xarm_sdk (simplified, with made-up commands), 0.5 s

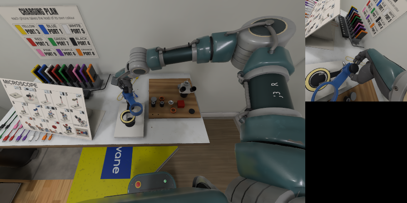R 523 80 204, 0 0 -100, 71 71 0, 38, tips 15 20 124, 24 73 126, 6 73 125, -10 40 66, -21 39 59. Base. Head -6 55. Camera 120 -14 640, 58 -6 -81, -10 -99 -1
arm.set_servo_cartesian([523.5, 80.4, 204.5, 180.0, 0.2, 135.1])
arm.set_gripper_position(337)
arm.move_thumb(14.7, 20.1, 124.2)
arm.move_index(23.9, 73.3, 125.7)
arm.move_middle(6.3, 73.2, 125.3)
arm.move_ring(-9.9, 40.3, 65.6)
arm.move_little(-21.5, 39.2, 59.4)
base.move(0.0, 0.0, 0.0)
head.move(-5.9, 54.6)

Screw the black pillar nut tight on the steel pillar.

arm.set_servo_cartesian([523.9, 80.5, 203.4, 180.0, 0.2, 114.2])
arm.set_gripper_position(260)
arm.move_thumb(15.4, 24.9, 123.9)
arm.move_index(23.9, 66.8, 125.8)
arm.move_middle(6.3, 67.8, 125.3)
arm.move_ring(-9.9, 40.2, 65.7)
arm.move_little(-21.3, 39.1, 59.4)
base.move(0.0, 0.1, 0.0)
